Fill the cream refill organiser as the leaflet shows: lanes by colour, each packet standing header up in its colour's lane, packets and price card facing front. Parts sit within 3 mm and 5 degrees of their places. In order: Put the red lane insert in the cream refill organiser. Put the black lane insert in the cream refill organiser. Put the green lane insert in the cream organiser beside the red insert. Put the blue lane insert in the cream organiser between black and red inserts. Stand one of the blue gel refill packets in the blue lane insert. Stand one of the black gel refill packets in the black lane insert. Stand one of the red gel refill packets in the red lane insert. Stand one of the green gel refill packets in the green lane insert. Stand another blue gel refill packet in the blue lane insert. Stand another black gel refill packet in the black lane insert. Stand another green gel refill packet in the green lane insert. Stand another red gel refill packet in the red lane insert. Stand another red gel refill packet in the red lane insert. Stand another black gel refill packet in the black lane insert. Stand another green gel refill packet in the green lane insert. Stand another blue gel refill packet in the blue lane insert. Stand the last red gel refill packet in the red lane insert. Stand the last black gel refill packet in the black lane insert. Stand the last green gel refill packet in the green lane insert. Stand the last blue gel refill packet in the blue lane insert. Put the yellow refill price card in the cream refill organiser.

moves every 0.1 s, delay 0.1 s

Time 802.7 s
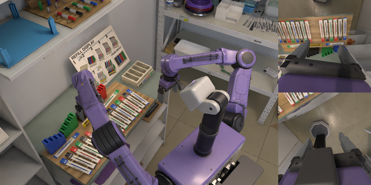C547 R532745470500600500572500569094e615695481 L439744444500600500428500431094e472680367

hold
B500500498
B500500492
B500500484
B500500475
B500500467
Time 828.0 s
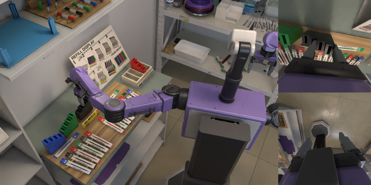C547 R658745512500600500597500475094e711695447 L417788501500600500554500584053e468729435

L500492500
hold
hold
hold
L504500505
L508500512500498500500
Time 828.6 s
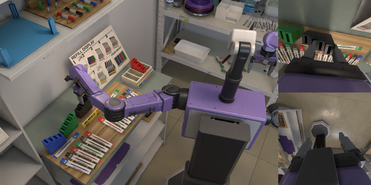C547 R658745512500600500597500475094e711695447 L417785501500600500554500584053e469727435

L516500524500495500500
L522500534500493500500
L529499545500491500500
L533499551500490500500e491502528
L536500555500490500500
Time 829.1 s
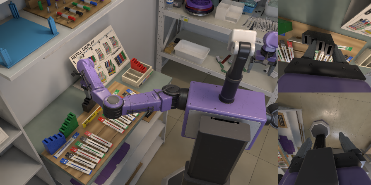C547 R658745512500600500597500475094e711695447 L426785516500600500546500589053e466729440

L536500555500489500500
L536499554500488500500
L535498551500486500500
L534497545500482500500
L532495538501478500500
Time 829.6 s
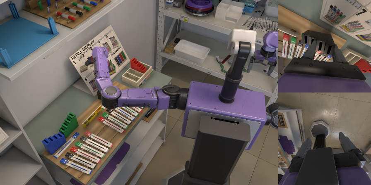C547 R658745512500600500597500475094e711695447 L443785541500600499527501596053e463731458

L529492529501473500500
L527490524500469500500
L527489521500467500500
L527489520500466500500
L527489519500466500500
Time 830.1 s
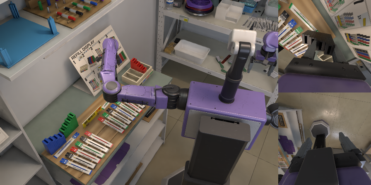C547 R658745512500600500597500475094e711695447 L456781554500600500480500598053e463734470

L527489519500466500500
L527489520500466500500
L526490520500466500500
L525494522500470500500
L523499523500475500500
